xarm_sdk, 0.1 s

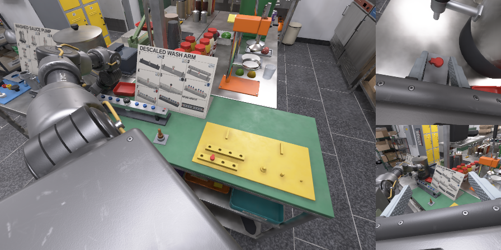R 325 12 581, 20 97 -10, 97 -19 15, 110. L 173 919 88, -42 64 -64, 84 55 0, 40. Base. Head 50 49. Camera 100 60 632, 42 50 -75, 76 -64 0
right.set_servo_cartesian([325.2, 11.7, 581.0, 125.5, -79.6, 133.2])
right.set_gripper_position(850)
left.set_servo_cartesian([173.0, 919.4, 88.4, -180.0, -50.2, 123.0])
left.set_gripper_position(310)
base.move(0.0, 0.0, 0.0)
head.move(49.9, 48.8)

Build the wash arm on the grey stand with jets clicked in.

right.set_servo_cartesian([325.3, 11.4, 580.6, 125.5, -79.7, 133.2])
left.set_servo_cartesian([173.1, 919.0, 88.6, -179.9, -50.2, 123.0])
base.move(0.0, 0.1, 0.0)
